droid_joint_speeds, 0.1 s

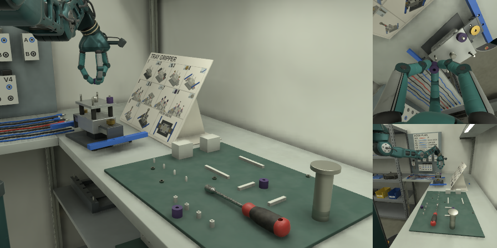R joints -17 73 35 -22 -75 -146, 719 151 194, 0 0 -100, -95 31 0, 15, tips 0 -17 152, 13 7 152, -13 8 152. Torso joints 665. Base. Camera -393 -400 361, 94 21 -26, 22 -98 0

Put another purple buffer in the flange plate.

[0.00, -0.11, 0.13, 0.00, -0.01, 0.00, 1.00, 0.000, 0.000, 0.000, 0.000, 0.000, 0.000, -0.001, 0.000, -0.010, -0.001, 0.000, 0.000, 0.00]
